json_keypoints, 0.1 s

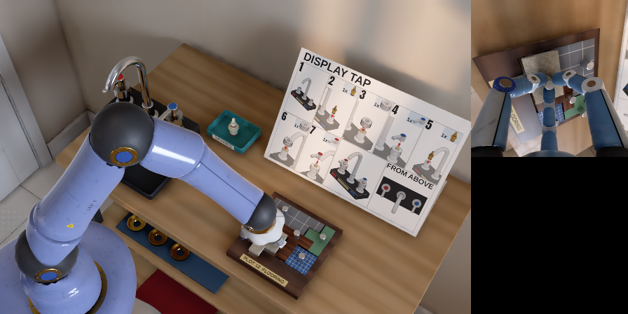R 412 -270 51, 38 10 -92, 69 -70 21, 10, tips 0 -13 144, 11 6 144, -12 6 144. Base. Camera -199 -572 1212, 51 32 -79, 53 -85 0
{"arm": {"points": [367.0, -281.5, 162.0, 401.7, -259.6, 48.2, 422.3, -280.5, 54.4], "thumb": [0.0, -12.7, 144.5], "index": [10.9, 6.0, 143.7], "middle": [-12.2, 6.4, 144.0]}, "base": [0.0, 0.0, 0.000]}

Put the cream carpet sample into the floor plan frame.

{"arm": {"points": [368.2, -281.7, 159.8, 404.7, -263.3, 46.6, 418.5, -277.2, 50.6], "thumb": [0.0, -2.2, 139.0], "index": [-3.2, -0.2, 135.5], "middle": [4.1, -2.4, 133.8]}, "base": [-0.1, 0.1, 0.000]}
